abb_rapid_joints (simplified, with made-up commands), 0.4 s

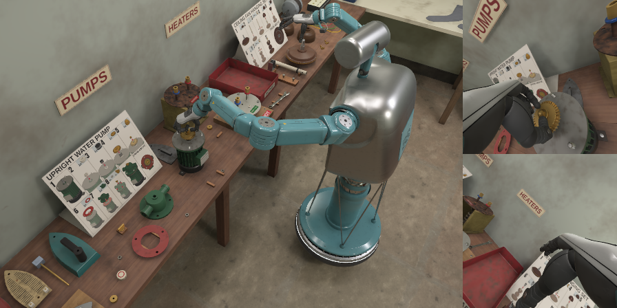R joints 75 62 -28 127 60 -80 38, 542 -270 339, 41 9 -91, 89 19 42, 96, tips 15 -12 123, 21 106 124, 4 106 125. L joints 123 53 -113 77 70 -69 66, 653 443 202, 0 0 -100, -79 -61 0, 11, tips 17 -29 106, 18 -65 108, 7 -44 74. Torso joints 209. Base. Camera -118 1330 1347, 36 -57 -74, -85 -53 0
T_ROB_R: MoveAbsJ [75.1,62.1,-28.1,126.5,59.8,-80.2,38.2], v10, fine, tool0;
T_ROB_R: g_MoveTo 96.0;
T_ROB_R: Set_thumb [15.0,-12.0,123.1];
T_ROB_R: Set_index [21.2,105.6,124.2];
T_ROB_R: Set_middle [4.0,106.3,125.3];
T_ROB_L: MoveAbsJ [123.1,52.9,-113.2,76.9,69.9,-69.0,66.4], v10, fine, tool0;
T_ROB_L: g_MoveTo 10.7;
T_ROB_L: Set_thumb [17.3,-28.7,106.4];
T_ROB_L: Set_index [17.7,-65.1,108.0];
T_ROB_L: Set_middle [6.7,-43.7,73.6];
Set_torso [209.5];
Set_base [0.0,0.0,0.0];

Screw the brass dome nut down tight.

T_ROB_R: MoveAbsJ [75.0,62.1,-28.1,126.5,59.8,-80.1,38.2], v10, fine, tool0;
T_ROB_L: MoveAbsJ [123.0,52.5,-113.3,76.9,69.1,-70.1,68.8], v10, fine, tool0;
T_ROB_L: g_MoveTo 8.2;
T_ROB_L: Set_thumb [17.3,-31.7,106.4];
T_ROB_L: Set_index [17.7,-62.1,108.0];
T_ROB_L: Set_middle [6.7,-43.7,73.7];
Set_base [0.1,0.0,0.0];
